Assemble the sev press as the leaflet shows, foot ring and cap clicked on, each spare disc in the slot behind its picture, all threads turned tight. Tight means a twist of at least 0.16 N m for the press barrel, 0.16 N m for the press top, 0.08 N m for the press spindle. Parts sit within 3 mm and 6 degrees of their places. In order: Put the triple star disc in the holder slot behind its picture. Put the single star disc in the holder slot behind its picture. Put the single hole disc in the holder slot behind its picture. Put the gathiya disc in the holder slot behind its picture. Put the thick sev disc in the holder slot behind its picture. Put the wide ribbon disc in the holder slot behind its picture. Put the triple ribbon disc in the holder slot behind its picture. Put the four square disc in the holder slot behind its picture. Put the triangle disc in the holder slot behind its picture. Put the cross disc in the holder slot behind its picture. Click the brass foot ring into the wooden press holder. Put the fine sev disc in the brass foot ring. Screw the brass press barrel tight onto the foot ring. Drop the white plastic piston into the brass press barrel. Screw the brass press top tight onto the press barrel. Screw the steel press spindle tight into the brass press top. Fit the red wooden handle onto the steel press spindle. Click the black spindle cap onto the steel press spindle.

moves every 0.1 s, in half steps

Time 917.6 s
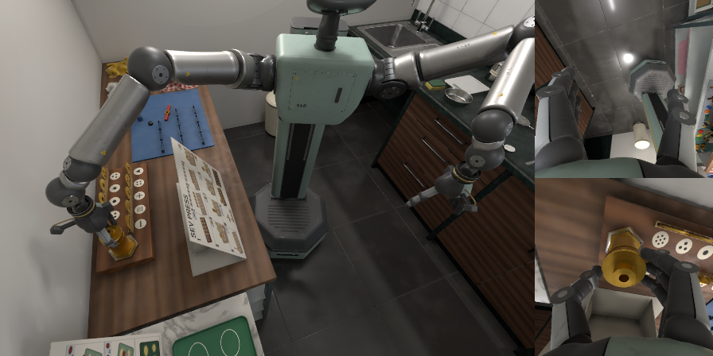C552 R379697338500600500447500585061t500460645i523532646m500539647r477533646e430590396 L637677360500600500400500501126t500576645i523426647m500426647r477426647e668572422

R500498502500610500500t500511499m500491499
R500496502500610500500m500490499e480518511
R500496502500612500500
R500496500502610500500
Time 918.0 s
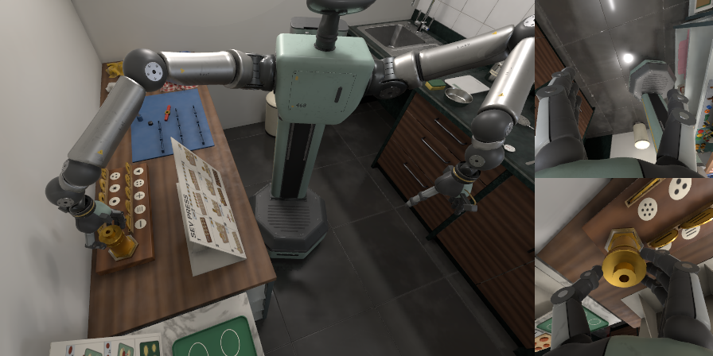C552 R379697339500600500529500596060t500461645i523531646m500539647r477533646e425593400 L637677360500600500400500501126t500576645i523426647m500426647r477426647e668572422

R500496500502610500500
R500496500500610502500
R500496500500612502500
R500496500500610500500
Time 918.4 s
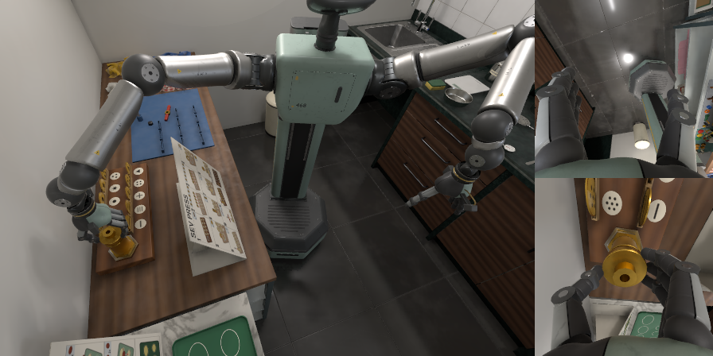C552 R379697339500600500586500552060t500461645i523532646m500539647r477533646e422597401 L637677360500600500400500501126t500576645i523426647m500426647r477426647e668572422

R500496500500610500500
R500496500500610500500
R500496500500610500500
R500496498500610500500
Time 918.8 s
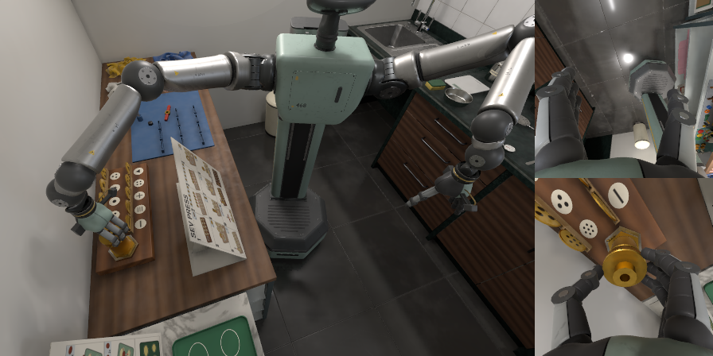C552 R379697339500600500592500460060t500461645i523532646m500539647r477533646e420602401 L637677360500600500400500501126t500576645i523426647m500426647r477426647e668572422

R500496498500610500500e506508489
R498496498500610500500
R498496498500610500500e506504491
R498496500500612500500e505502493
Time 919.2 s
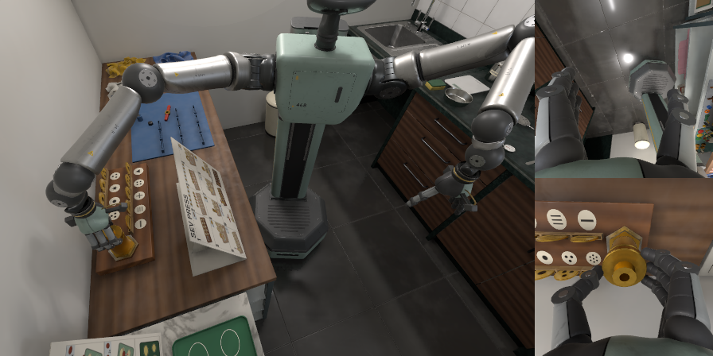C552 R380697339501600500531500405060t500461645i523532646m500539647r477533646e420603401 L638677360500600500400500501126t500576645i523426647m500426647r477426647e668572422

R498496500500610502500e505500493
R498496500500596502500
R498496500500574500500e505502493
R496498501500546500500
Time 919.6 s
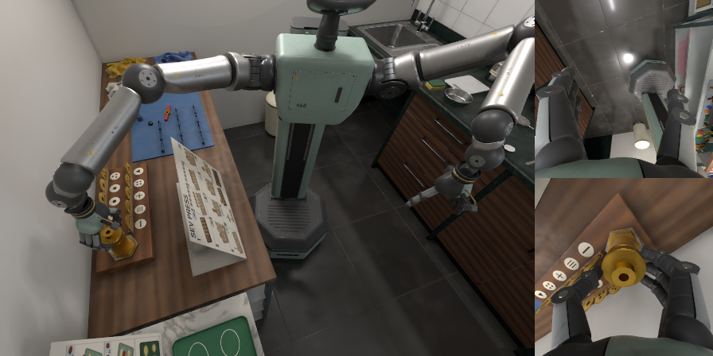C552 R380698338501600500470501404060t500460645i523532646m500538647r477532646e420603401 L637677360500600500400500501126t500576645i523426647m500426647r477426647e668572422

R498496502500520502500
R498496502
hold
hold
R502498502500500500500
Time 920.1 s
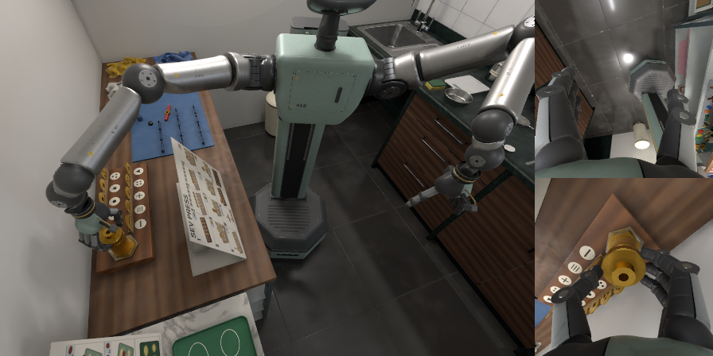C552 R380697338500600501461501408060t500460645i523532646m500538647r477532646e420603401 L637677360500600500400500501126t500576645i523426647m500426647r477426647e668572422

hold
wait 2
R502498502500500500500
hold
hold
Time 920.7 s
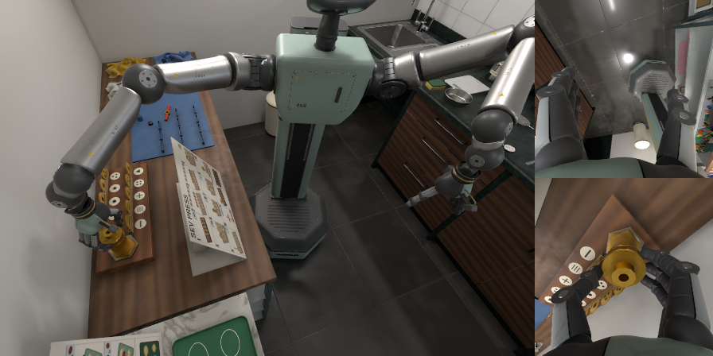C552 R380698338501600501461501408060t500460645i523532646m500538647r477532646e420604400 L637677360500600500400500501126t500576645i523426647m500426647r477426647e668572422

hold
R500496502500496500500t500508499i500498500m500493499r500497500
R498496502498490502500t500502500i500499500m500498500r500499500
R498496502498490502500t500499500i500501500m500501500r500501500
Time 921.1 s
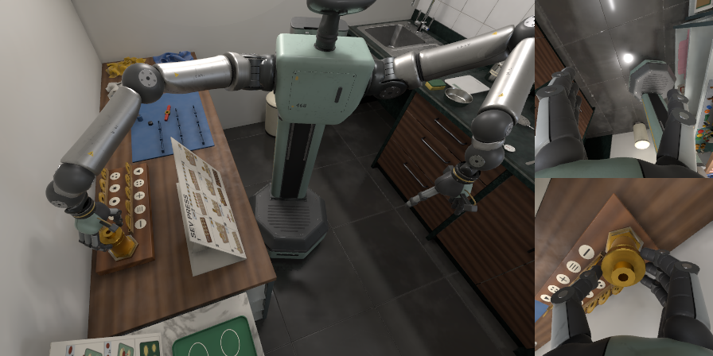C552 R380697338500600500465500406061t500459645i523532646m500538647r477532646e420603401 L637677360500600500400500501126t500576645i523426647m500426647r477426647e668572422

R498496502500492500500
R500498502500494500500t500499500i500501500m500501500r500502500
R500498502500492500500i500502500m500502500r500502500
R500498502500486500500t500497500i500504500m500504500r500504500
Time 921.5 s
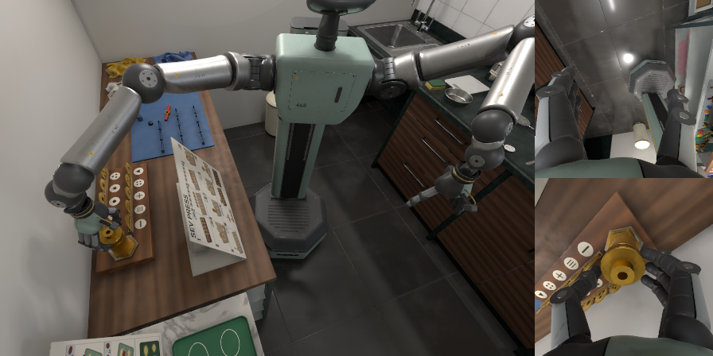C552 R379697338500600500471501404065t500457645i523534646m500540647r477534646e421603400 L637677360500600500400500501126t500576645i523426647m500426647r477426647e668572422

R502498502500478500500t500493500i500509500m500507500r500510500
R504498503498460500500t500491499i500512500m500508499r500512500
R502498502498442500500t500494499m500505499
R502498502500424500500t500499500m500501500
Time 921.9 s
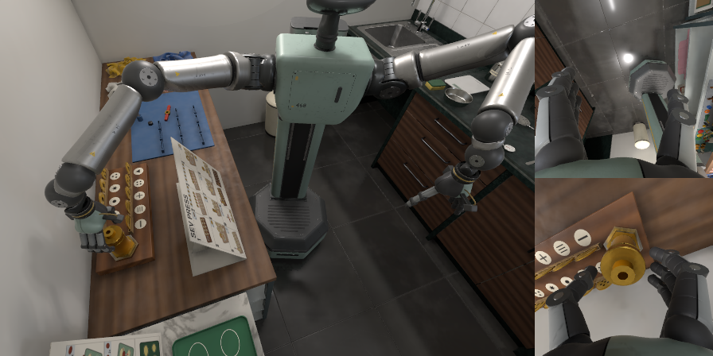C552 R379697338500600500498500400079t500451645i523544646m500547647r477544646e421601401 L637677360500600500400500501126t500576645i523426647m500426647r477426647e668572422

R502498502500410500500
R504496503498404500500
R502496502498406500500t500501500
R502498502498404500500
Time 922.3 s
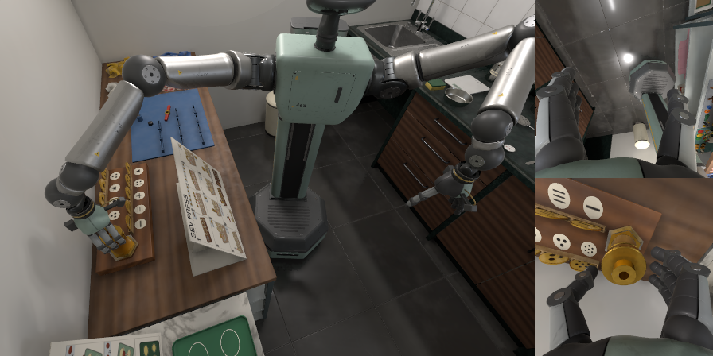C552 R379697338500600500564500423077t500451645i523546646m500546647r477546646e423597400 L637677360500600500400500501126t500576645i523426647m500426647r477426647e668572422

R502498502498406500500
R502498502498404502500
R502498502500404502500
R502498502500406500500
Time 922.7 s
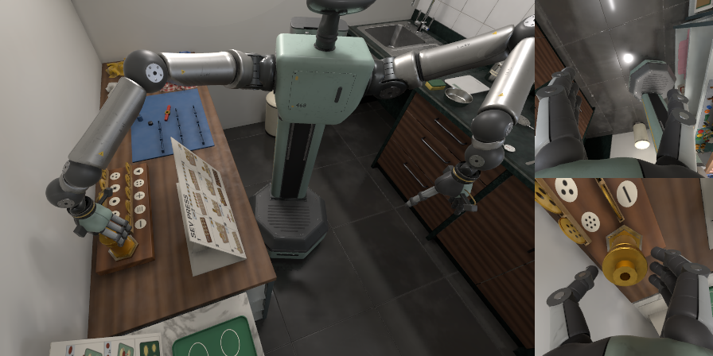C552 R379697338500600500600500495077t500452645i523546646m500546647r477546646e426594399 L637677360500600500400500501126t500576645i523426647m500426647r477426647e668572422

R502498502500408500500
R500498502498422500500
R502496502498440500500
R501498504500470500500
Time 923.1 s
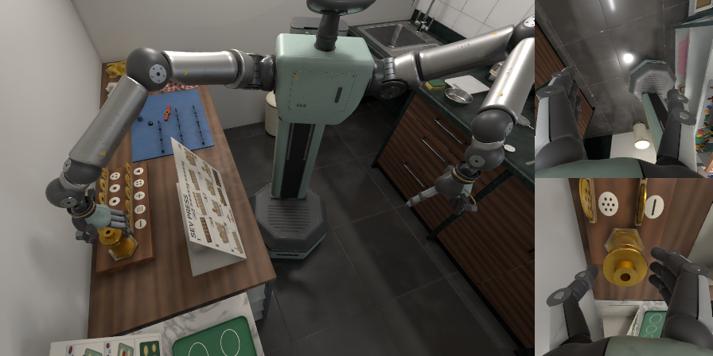C552 R379697338500600500589500546077t500452645i523546646m500546647r477546646e428592397 L637677360500600500400500501126t500576645i523426647m500426647r477426647e668572422

R502498502500492500500
hold
hold
R500496502500504500500t500501500i500498500m500499500r500498500
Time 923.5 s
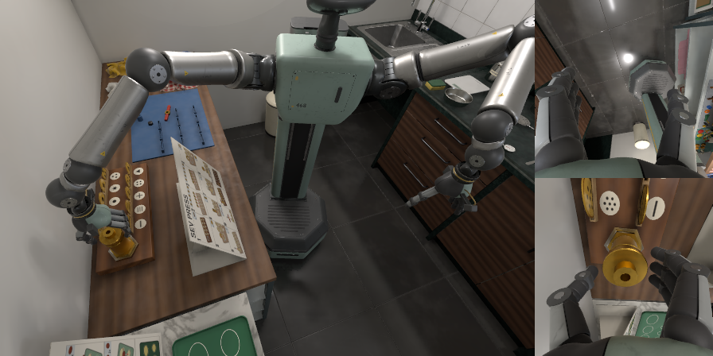C552 R379698338500600500588500547077t500452645i523546646m500546647r477546646e428592397 L637677360500600500400500501126t500576645i523426647m500426647r477426647e668572422

R502496502500506500500t500505500i500494500m500495500r500494500
R502498502500506500500t500508500i500491500m500492500r500491500
R502498502500508500500t500511500i500489500m500490500r500489500
R502496502500510500500t500511500i500490500m500489500r500489500
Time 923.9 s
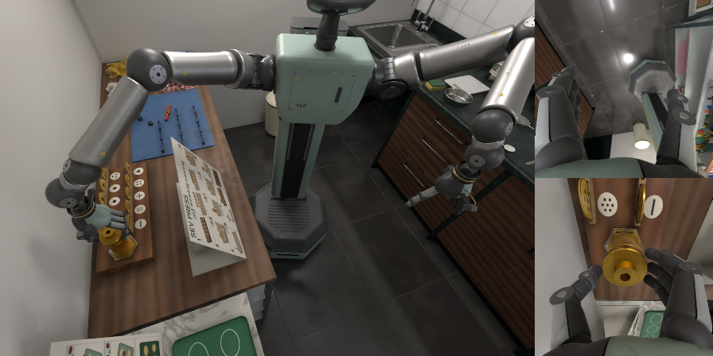C552 R379697338500600501591500542063t500460645i523536646m500540647r477536646e428592397 L637677360500600500400500501126t500576645i523426647m500426647r477426647e668572422

R502496502500514500500t500510500i500495500m500501500r500495500
R500498500500526500500t500500499i500500501m500499499r500500501
R500498500500544500500t500504499i500499500m500497499r500499500
R502498502500566502500t500507498i500496499m500492499r500497499
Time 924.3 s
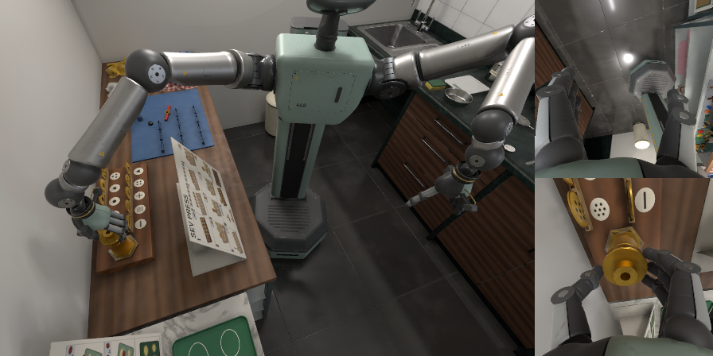C552 R379697338500600500599500516062t500461645i523535647m500541647r477534647e427593398 L637677360500600500400500501126t500576645i523426647m500426647r477426647e668572422

R502498502500586502500t500510499i500494499r500495499
R502496502500594500500
R500496502500594500500t500511499m500492500
R502496500500596500500i500495499m500492499
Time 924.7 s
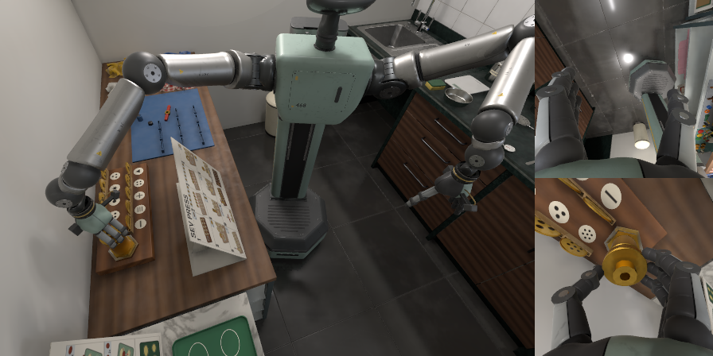C552 R379698338500600500585500448060t500462645i523534647m500540647r477532646e424595400 L637677360500600500400500501126t500576645i523426647m500426647r477426647e668572422

R502496500500596500500
R502496500500596500500
R500496500500596500500
R500496498500594500500
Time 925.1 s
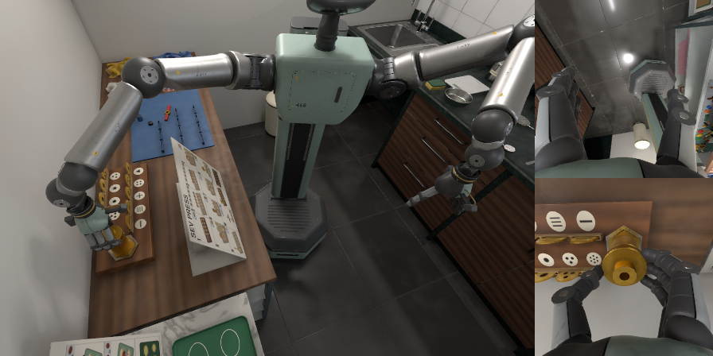C552 R379698339500600500529500404060t500461645i523533646m500539647r477532646e422599401 L637677360500600500400500501126t500576645i523426647m500426647r477426647e668572422

R500496498500596500500
R500496498500596500500
R500496498500594500500
R500496500500580500500e503508492
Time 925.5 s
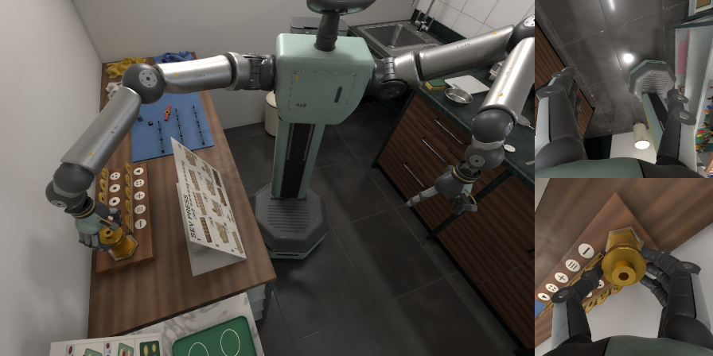C552 R379698339501600500459500409060t500461645i523532646m500539646r477531646e420604401 L637677360500600500400500501126t500576645i523426647m500426647r477426647e668572422

R500496500500560500500
R500496498500530502500
R500496498500510502500
hold
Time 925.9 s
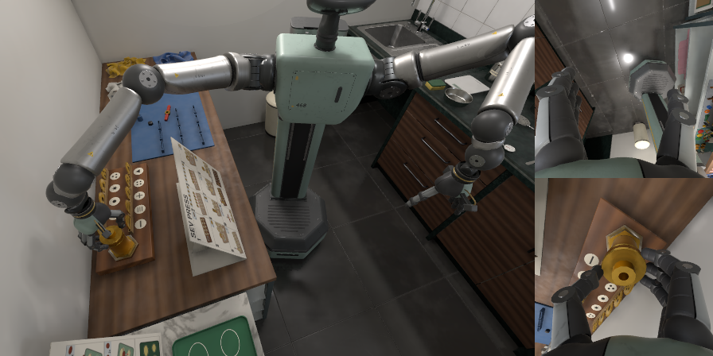C552 R379698339500600501441501420060t500461645i523532646m500539646r477531646e420604400 L637677360500600500400500501126t500576645i523426647m500426647r477426647e668572422

hold
R502498502500500500500
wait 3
R502498502500500500500
hold
hold
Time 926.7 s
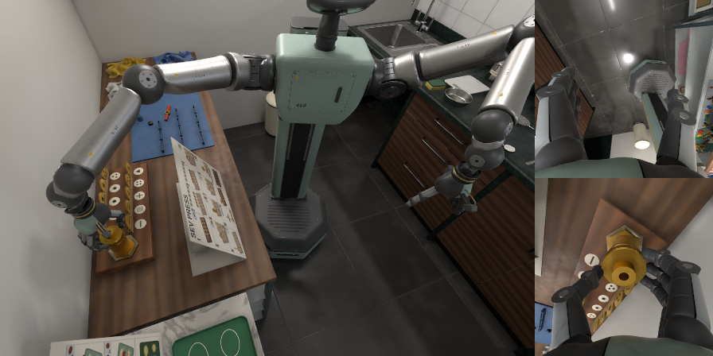C552 R380698339500600501440501420060t500461645i523532646m500539646r477531646e420604400 L637677360500600500400500501126t500576645i523426647m500426647r477426647e668572422

hold
Rt500511498m500494500r500499500
R500496500498496500500t500505499i500498500m500497500
R498496498498492500500t500499500i500500501m500499500r500500499
R500496498498490500500i500501500m500501500r500501500
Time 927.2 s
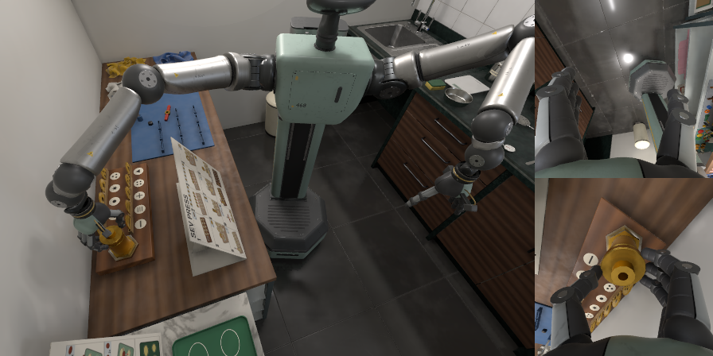C552 R379698338500600500443500418062t500459645i523533646m500539646r477531646e420604400 L637677360500600500400500501126t500576645i523426647m500426647r477426647e668572422

R500496500500492500500e507492495
R500498502500492500500t500501500i500502500m500502500r500502501
R502498502500492500500t500499500i500503500m500503500r500502500
R502498502500486500500t500496500i500506500m500506500r500506500
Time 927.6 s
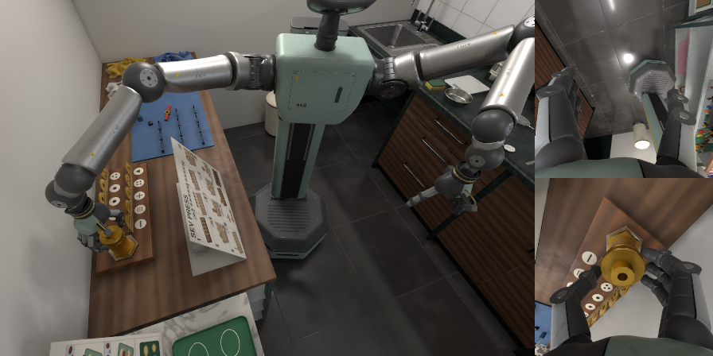C552 R379698338501600500449501414066t500457645i523535646m500541646r477533646e421602400 L637677360500600500400500501126t500576645i523426647m500426647r477426647e668572422

R500498502500476502500t500492500i500511500m500509500r500513500
R500498502500460502500t500491499i500511500m500507500r500512500
R502496502498442500500t500495499m500503500
R504498503498420500500t500500499m500499500
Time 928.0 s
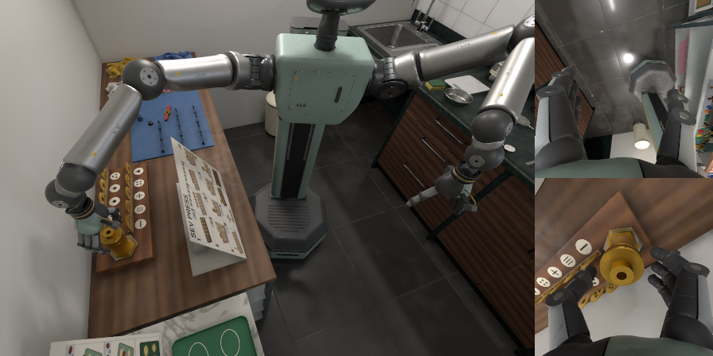C552 R379698338500600500483500401081t500450645i523546647m500548647r477545646e421601400 L637677360500600500400500501126t500576645i523426647m500426647r477426647e668572422

R501498504500404500500t500502500
R501498504500396500500
R502498502498394500500
R502498502498394500500
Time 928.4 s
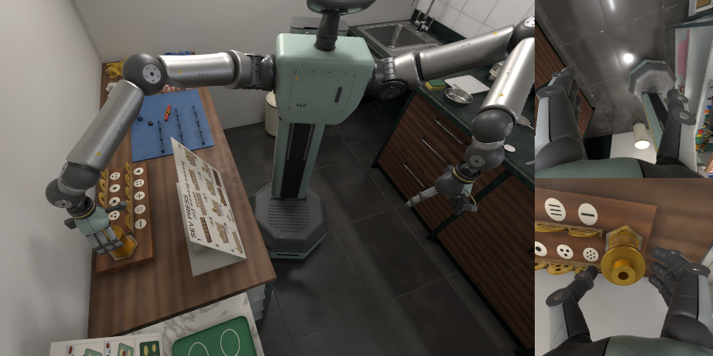C552 R379698338500600500550500413078t500451645i523546646m500547647r477546646e423596400 L637677360500600500400500501126t500576645i523426647m500426647r477426647e668572422

R502496502500396500500
R502496502500396500500
R502498502498396500500
R502500502498396500500
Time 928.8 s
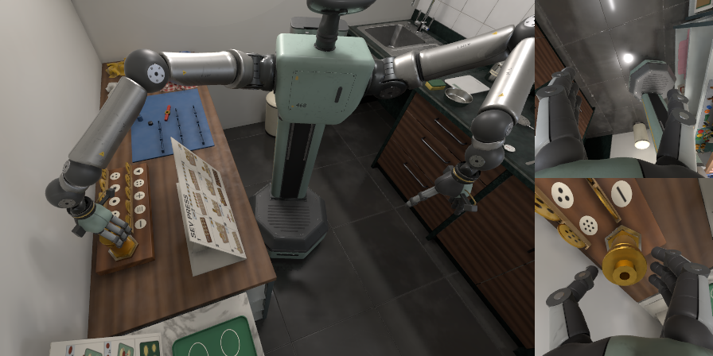C552 R379698338500600500599500486078t500452645i523546646m500547647r477546646e426593398 L637677360500600500400500501126t500576645i523426647m500426647r477426647e668572422

R500498502498398500500
R500498502498396500500
R502498502498396500500
R502498502500418500500
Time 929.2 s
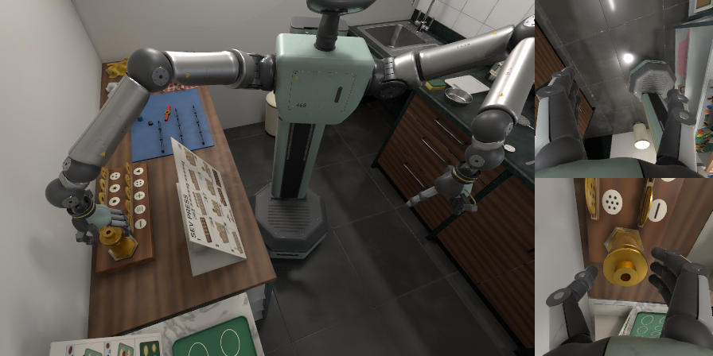C552 R379698338500600500581500559078t500452645i523546646m500547647r477546646e430591396 L637677360500600500400500501126t500576645i523426647m500426647r477426647e668572422

R502498502500440502500
R502498502498468502500
R502496502498490500500
hold
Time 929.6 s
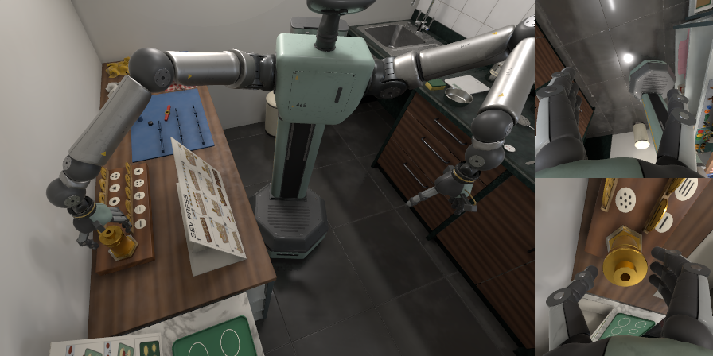C552 R379697338500600500567500574078t500452645i523546646m500547647r477546646e431590395 L637677360500600500400500501126t500576645i523426647m500426647r477426647e668572422

R500498502
Rt500502500i500498500m500498500r500498500
R502498502500504500500t500505500i500494500m500495500r500494500
R501498504500506500500t500508500i500491500m500492500r500491500
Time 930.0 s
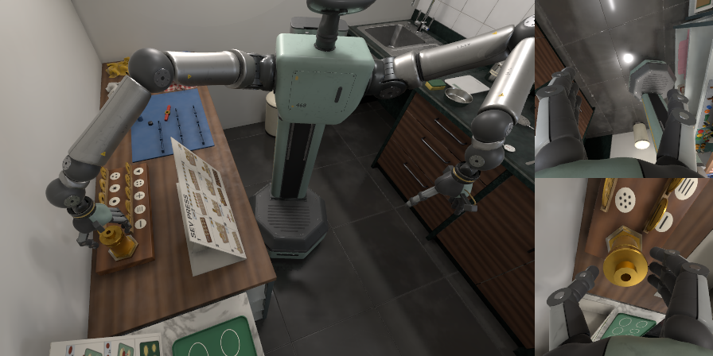C552 R379698338500600500568500573072t500454645i523543646m500544647r477543646e431591395 L637677360500600500400500501126t500576645i523426647m500426647r477426647e668572422

R501498504500508500500t500511500i500489500m500490500r500489500
R502498502500508500500t500511500i500489500m500488500r500489500
R502498502500510500500t500510500i500495500m500501500r500495500
R500498502500514500500t500500499i500499500m500499500r500500501
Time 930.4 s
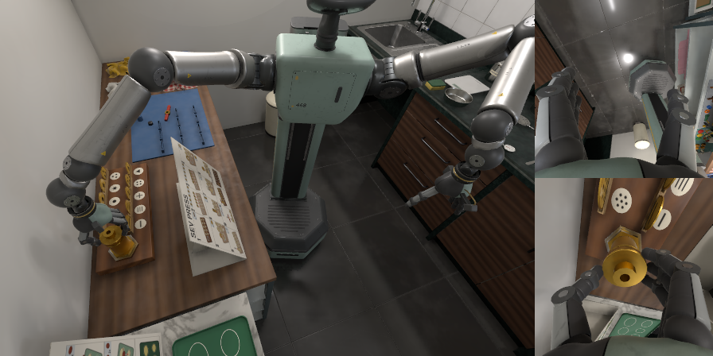C552 R379698338500600500573500568062t500461645i523533647m500541647r477534647e431591395 L637677360500600500400500501126t500576645i523426647m500426647r477426647e668572422

R500498502500526500500t500503499m500497499r500499500
R502498502500544500500t500507499i500497500m500493499r500496499
R502498500500570500500t500510499i500496500m500492500r500494499
R502498500500590500500i500496499
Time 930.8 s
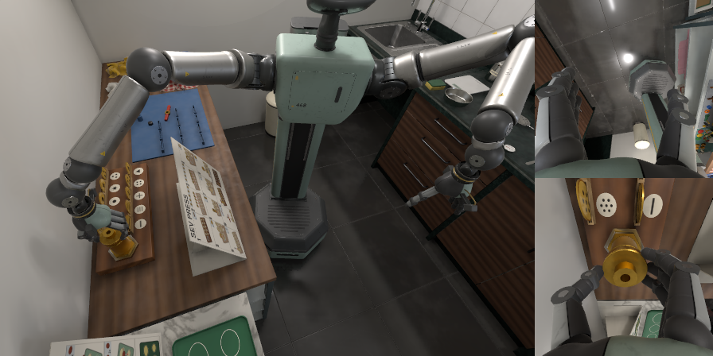C552 R379698338500600500595500533061t500462645i523533647m500540647r477534647e429591397 L637677360500600500400500501126t500576645i523426647m500426647r477426647e668572422

R502498500502600500500t500510498i500496499m500492499r500494499
R502496500502604500500t500510499
R502496500500602502500
R500496500500604502500
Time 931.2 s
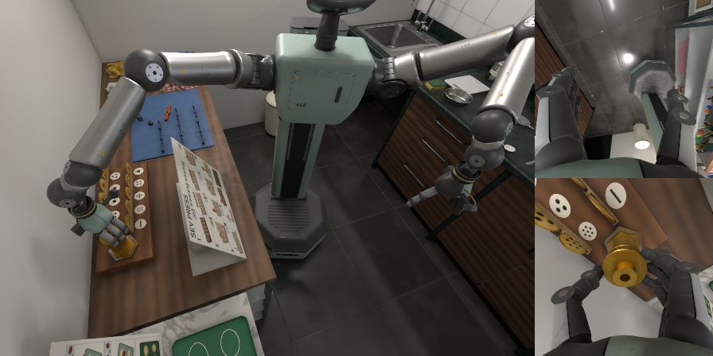C552 R379698339500600500590500456060t500462645i523532646m500540646r477533646e425594399 L637677360500600500400500501126t500576645i523426647m500426647r477426647e668572422

R500496500500602500500
R500496498500602500500
R500496498500602500500
R500496498500602500500
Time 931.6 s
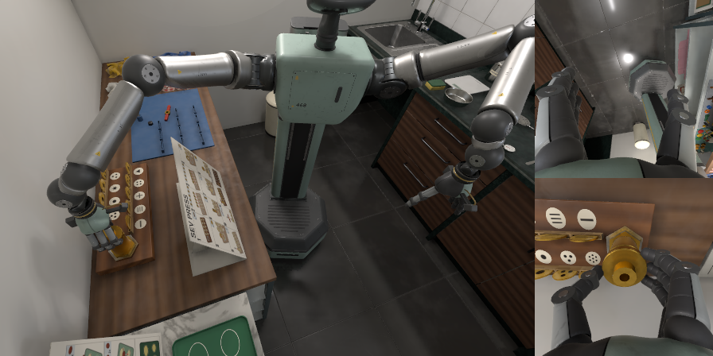C552 R380698339500600500532500405060t500461645i523532646m500539646r477533646e423598400 L637677360500600500400500501126t500576645i523426647m500426647r477426647e668572422

R498496500500604500500
R498496500500598500500
R498498500500582500500
R500496500500562500500
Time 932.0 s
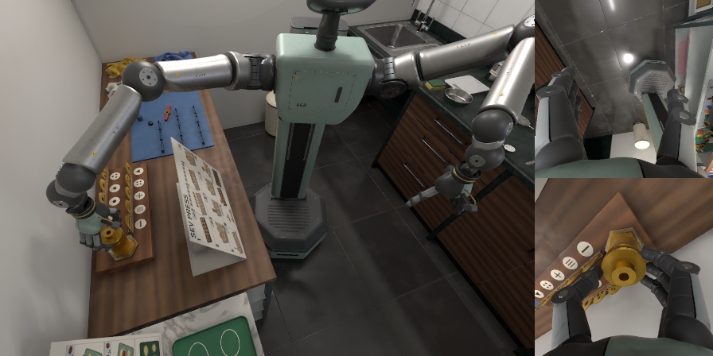C552 R380698339501600500467500406060t500461645i523532646m500539646r477532646e421602401 L637677360500600500400500501126t500576645i523426647m500426647r477426647e668572422

R500496500500536502500
hold
Rt500512498m500494500r500498500
hold
Ri500497500m500494500r500499500
Rt500505501i500506502m500500501r500505501
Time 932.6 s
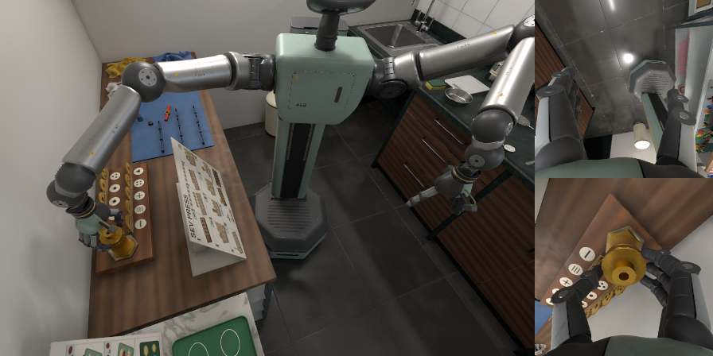C552 R379698339500600500458500409061t500461645i523533646m500539647r477531646e420603401 L637677360500600500400500501126t500576645i523426647m500426647r477426647e668572422

Rt500490504i500532501m500512503r500531502
Rt500473503i500549495m500526502r500558492
Rt500469500i500557483m500529499r500557485
Rt500474497i500535486m500519498r500534486
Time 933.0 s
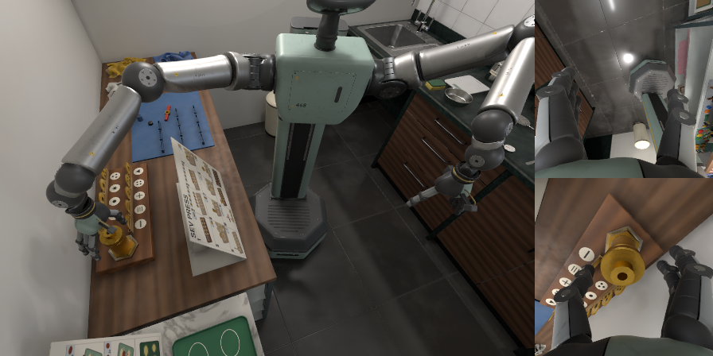C552 R379698338500600500458500409105t500440649i523580643m500563649r477583643e420603401 L637677360500600500400500501126t500576645i523426647m500426647r477426647e668572422

Rt500486496i500518490m500511497r500516490
Rt500492497i500509493r500510492
Rt500494498i500507494
R502494502t500499499m500499500
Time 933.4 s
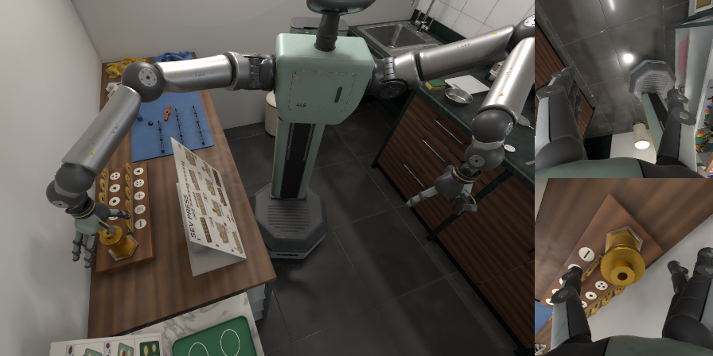C552 R379698338500600500458500409126t500427646i523599632m500573647r477599632e420603401 L637677360500600500400500501126t500576645i523426647m500426647r477426647e668572422

R502476502t500505499m500495500r500502498
R501454506500498500500t500509500m500492500
R496438526500492500500t500510500m500490500
R492434549500484500500t500510500m500490500
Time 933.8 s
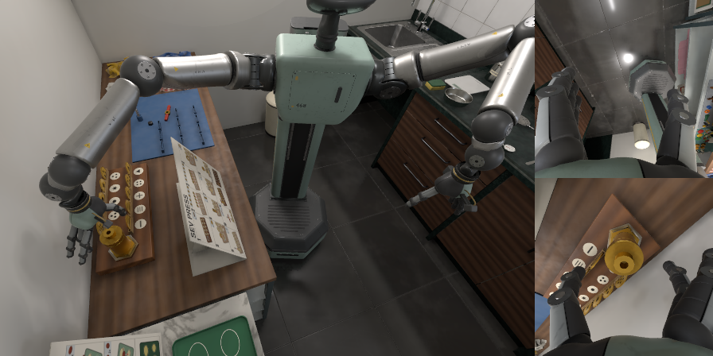C552 R379690340500600500460500408113t500433645i523602629m500564647r477602629e420598403 L637677360500600500400500501126t500576645i523426647m500426647r477426647e668572422

R483452576500468500500t500508500m500489500
R478474596500454500500t500507499m500489499
R477490604500450500500t500506499m500489499
R477496604502448500500t500506499m500489500
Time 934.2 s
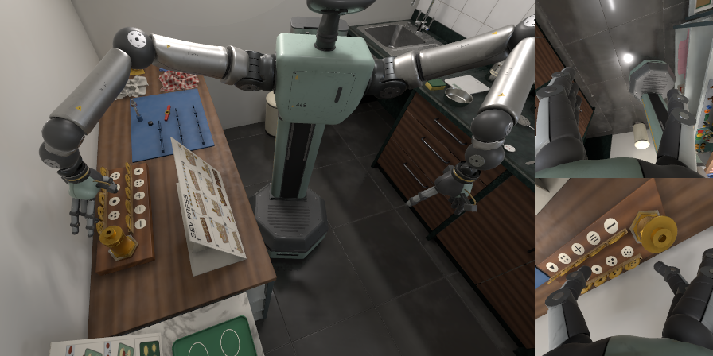C552 R375683356500600499485499401093t500441645i523602629m500552646r477602629e412590423 L637677360500600500400500501126t500576645i523426647m500426647r477426647e668572422

R479498604502448500500t500507500m500489501
R479496602500450500500t500508500m500494501
R479496604500448500500t500509500m500495500e488492587
R479496604502448500500t500509500
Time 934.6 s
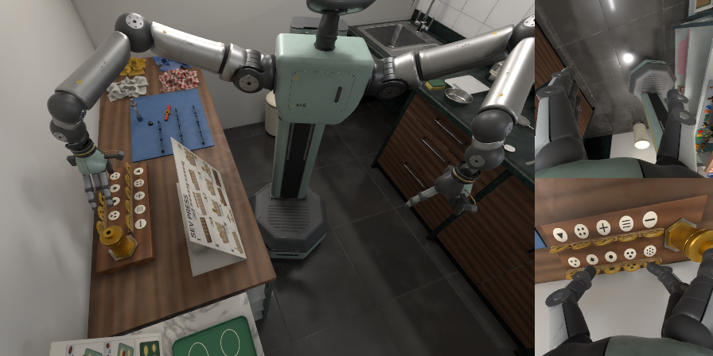C552 R369684381500600499529499404074t500450645i523602629m500541647r477602629e407590444 L637677360500600500400500501126t500576645i523426647m500426647r477426647e668572422

R478496606502448502500t500509500
R478498606502448500500t500501500i500499501m500494499r500499501
R478498606502448500500t500497500i500501500m500499500r500501500
R479498604500450500500t500500499
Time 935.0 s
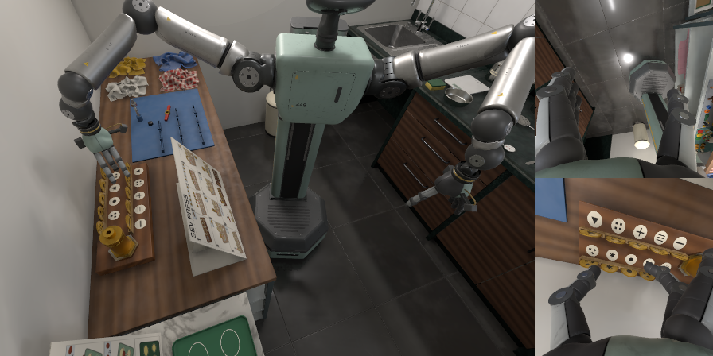C552 R365684404500600500564500423065t500455645i523603629m500537646r477602629e409584459 L637677360500600500400500501126t500576645i523426647m500426647r477426647e668572422

R479496604500450500500t500504500
R476496606500448500500t500503500i500499501m500496500r500498501e526464537
R479498604500448500500t500501500m500501500r500499501
R479498604502448502500m500501500
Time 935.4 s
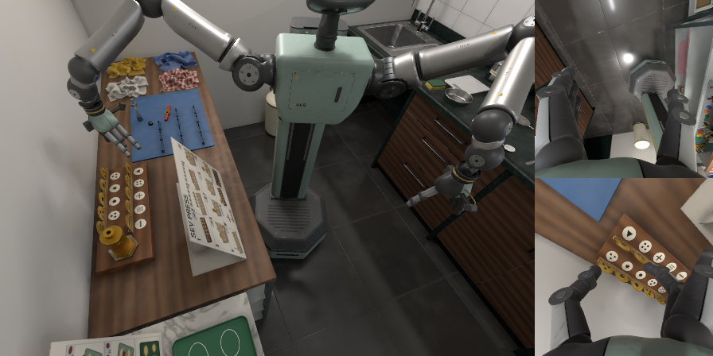C552 R359684427501600500589499454062t500457645i523602630m500537647r477602630e415576469 L637677360500600500400500501126t500576645i523426647m500426647r477426647e668572421

R479498600500450502500t500502500
R477498602500450500500
R477498604500448500500
R479498602500448500500t500502500
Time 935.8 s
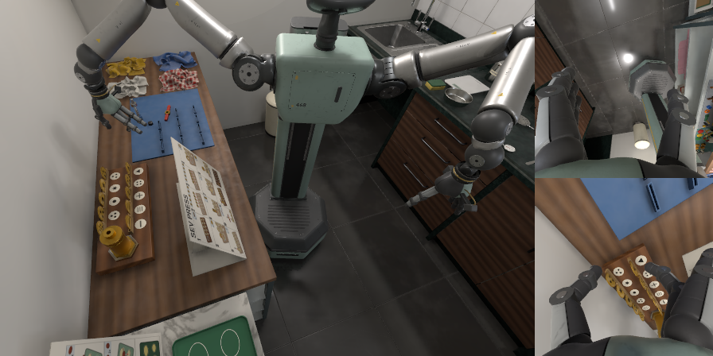C552 R354684450500600500600500492063t500458645i523602630m500538647r477603629e419572474 L637677360500600500400500501126t500576645i523426647m500426647r477426647e668572421

R479498604500448500500
R477498604500448502500t500501500
R479500604500448502500
R479500604500448500500
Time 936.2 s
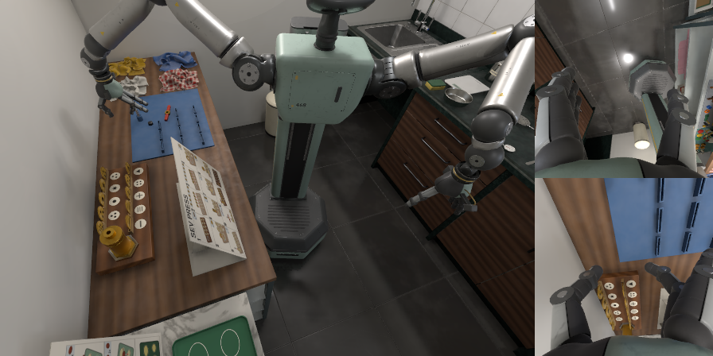C552 R349684472500600500595500531062t500459645i523602630m500538647r477602629e420572477 L637677360500600500400500501126t500576645i523426647m500426647r477426647e668572421

R479498602500450500500
R477498604500450502500
R477500604500450502500
R479500604500448502500
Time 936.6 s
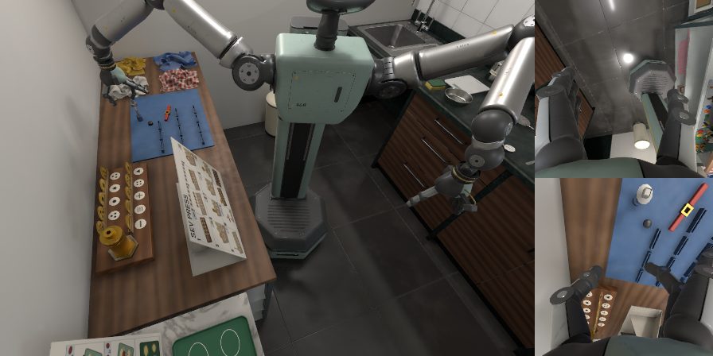C552 R344684495500600500576500565062t500459645i523602630m500538647r477602629e418576479 L637677360500600500400500501126t500576645i523426647m500426647r477426647e668572421

R480502598500452500500
R483506588500456500500
R486518571500462502500
R489528555502470502500
